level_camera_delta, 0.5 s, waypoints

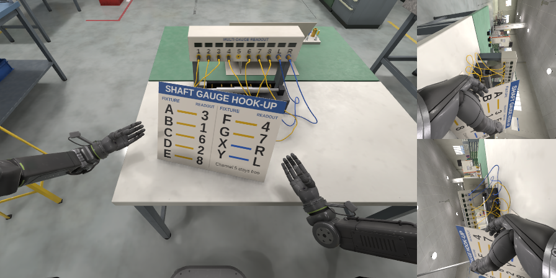R 255 504 295, -59 -62 52, 21 51 84, 61, tips 13 2 104, 18 76 105, 3 77 105, -11 77 102, -23 78 91. L -250 496 424, 87 -49 8, -21 -51 -84, 61, tips 13 -2 105, 18 -76 105, 3 -76 105, -11 -77 102, -23 -78 91. Base. Head 0 53. Camera 671, 0 80 61, 100 0 0

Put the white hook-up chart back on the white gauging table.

done
